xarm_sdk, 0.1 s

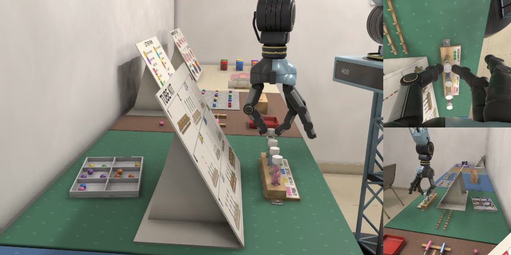R 512 103 107, -2 0 -100, -87 50 2, 16, tips 0 -20 175, 30 94 176, 0 20 178, -30 99 175. Base. Camera 1054 1055 402, -31 -91 -27, -95 32 1
arm.set_servo_cartesian([511.6, 103.5, 106.8, 178.9, -0.6, -119.9])
arm.set_gripper_position(91)
arm.move_thumb(0.0, -20.0, 175.3)
arm.move_index(30.3, 94.4, 176.2)
arm.move_middle(0.0, 19.5, 178.0)
arm.move_ring(-30.3, 99.0, 175.1)
base.move(0.0, 0.0, 0.0)

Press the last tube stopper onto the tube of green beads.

arm.set_servo_cartesian([511.6, 102.5, 101.7, 178.9, -0.6, -120.0])
arm.set_gripper_position(7)
arm.move_thumb(0.0, -8.2, 170.1)
arm.move_index(30.3, 94.3, 176.3)
arm.move_middle(0.0, -0.8, 169.4)
arm.move_ring(-30.3, 98.9, 175.2)
base.move(0.2, 0.0, 0.0)
